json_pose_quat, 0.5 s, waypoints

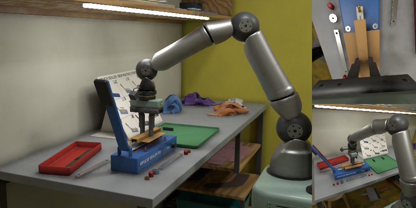R 524 150 103, 0 0 -100, 100 0 0, 23. Camera -116 1472 452, 41 -90 -17, -91 -42 1
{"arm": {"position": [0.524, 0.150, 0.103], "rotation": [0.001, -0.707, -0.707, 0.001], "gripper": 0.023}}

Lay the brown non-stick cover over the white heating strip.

{"arm": {"position": [0.524, 0.150, 0.095], "gripper": 0.000}}
